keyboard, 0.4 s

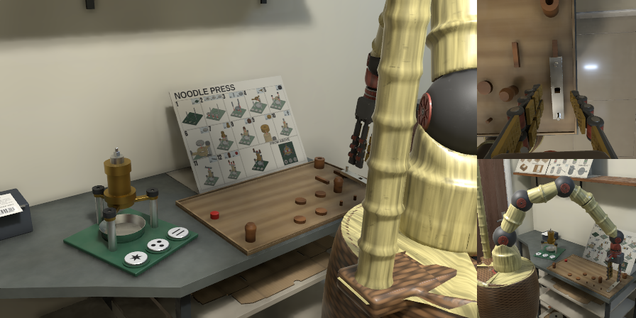R 361 483 1296, -8 100 6, 80 3 60, 44. Base. Camera 1372, 0 35 94, 100 -1 0

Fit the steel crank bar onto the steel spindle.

> d1 f11 s1
